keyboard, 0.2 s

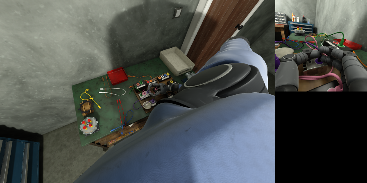R 94 842 535, -99 11 -6, -7 -6 100, 0, tips 0 -14 160, 15 3 160, -15 9 161. Base. Head -39 58. Camera 1743, 0 85 53, 100 0 0

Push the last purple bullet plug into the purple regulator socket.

> a1 r6 w1 thumb 0 1 -1 index 0 -2 -1 middle 0 -2 -1
